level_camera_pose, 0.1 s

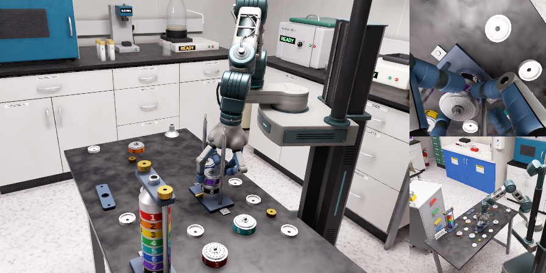R 70 498 838, -7 100 -4, 50 0 -87, 47, tips 0 -33 128, -1 0 149, 0 33 127, -73 0 158. Base. Camera 573, 2 42 91, 100 -4 0
R517625459493600496550500413047t500500500i500500500m500500500r500500500 B500500500

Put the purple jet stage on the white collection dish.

R517626459493600496550500413047i495500497r506500501
